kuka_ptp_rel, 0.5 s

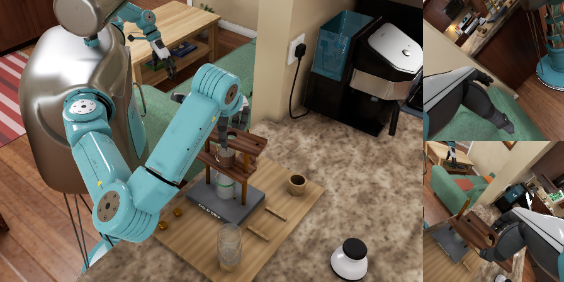R joints 89 72 -46 112 113 -91 -10, 382 -295 344, 0 0 -100, 55 84 0, 50, tips 16 13 124, 21 78 125, 4 79 125. L joints 77 119 -108 107 135 -48 -93, 200 509 34, 0 0 -100, -64 77 0, 96, tips 15 12 123, 21 -106 124, 4 -106 125. Torso joints 372. Base. Camera 277 -989 938, 6 75 -66, 100 -9 -1

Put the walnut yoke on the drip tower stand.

R: PTP_REL {A1 4.57, A2 -10.16, A3 -2.58, A4 9.01, A5 -10.18, A6 1.42, A7 25.61}
R: GRIP(35.3)
L: PTP_REL {A1 -0.09, A2 0.22, A3 0.10, A4 0.32, A5 -0.11, A6 0.10, A7 0.09}
